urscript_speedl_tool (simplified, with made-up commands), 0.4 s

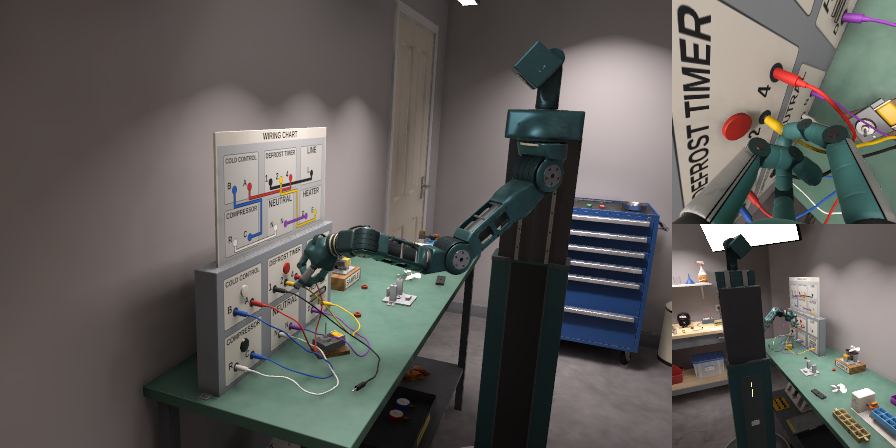R -90 463 1351, -56 79 25, 61 59 -52, 15, tips 0 29 106, 7 4 146, -9 5 148. Base. Camera 1504, 1 21 98, 100 -3 0

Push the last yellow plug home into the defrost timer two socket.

speedl(in_tool([0.000, -0.017, 0.013, 0.00, 0.03, 0.00]), a=5)
rq_move(218)
set_thumb([0.000, 0.000, 0.000])
set_index([0.000, 0.000, 0.000])
set_middle([0.000, 0.000, 0.000])
set_base([0.000, 0.000, 0.002])
